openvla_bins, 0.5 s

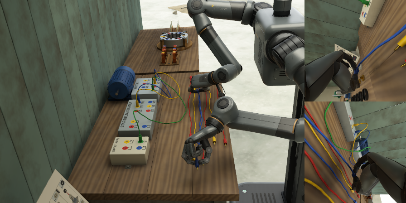R 221 -51 1659, 1 37 93, -99 -15 7, 0, tips 14 32 109, 24 53 111, 6 45 63, -14 43 56. L 150 215 1134, -1 98 -21, 99 3 11, 1, tips 17 -33 108, 25 -56 109, 6 -45 64, -14 -43 57. Base. Camera 814, -10 -88 -47

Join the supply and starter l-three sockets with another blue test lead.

78 117 66 57 138 137 1 128 128 128 128 128 128 128 128 128 128 128 128 84 54 121 199 125 119 1 129 121 124 128 133 123 128 128 128 128 128 128 128 128 128
